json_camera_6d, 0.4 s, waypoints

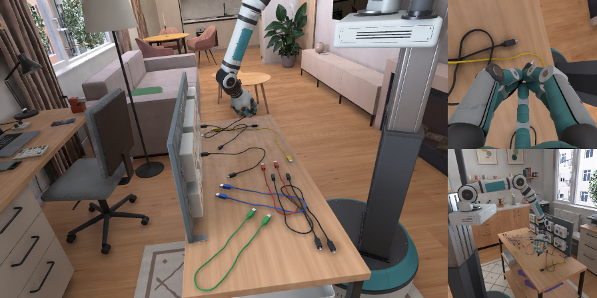R 128 -176 1311, 47 46 75, 54 53 -66, 10, tips 0 -13 146, 11 -4 145, 8 10 145, -6 11 146, -13 -6 146. Base. Camera 1410, -9 -87 -48
{"arm": {"position": [0.128, -0.176, 1.311], "rotation": [0.701, -0.713, -0.002, 0.535, 0.528, -0.659], "gripper": 0.010, "thumb": [0.000, -0.013, 0.146], "index": [0.011, -0.004, 0.145], "middle": [0.008, 0.010, 0.145], "ring": [-0.006, 0.011, 0.146], "little": [-0.013, -0.006, 0.146]}, "base": [0.000, 0.000, 0.000]}

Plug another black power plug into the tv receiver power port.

{"arm": {"position": [0.109, -0.200, 1.291], "rotation": [0.484, -0.838, 0.251, 0.840, 0.366, -0.399], "gripper": 0.000, "thumb": [0.000, -0.011, 0.145], "index": [0.009, -0.003, 0.144], "middle": [0.006, 0.008, 0.144], "ring": [-0.006, 0.008, 0.144], "little": [-0.010, -0.003, 0.144]}, "base": [0.000, 0.000, 0.000]}
